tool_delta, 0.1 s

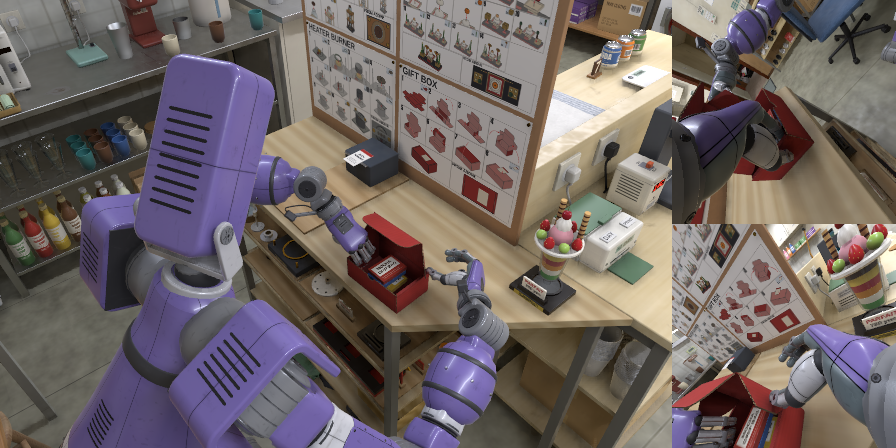R 182 843 815, -61 31 73, 76 0 65, 48, tips 15 17 124, 24 80 125, 6 80 125, -10 40 66. L -1 908 913, 27 94 22, -57 -3 82, 0, tips 16 -40 124, 22 -56 125, 5 -55 124, -13 -53 122. Base. Camera 1800, -4 66 75, 100 6 0

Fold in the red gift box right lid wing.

R501490512500500500503t500498500i500500500r500500500 L502501509500501500500t504463478i497522489m500510495r501506498 B500500500
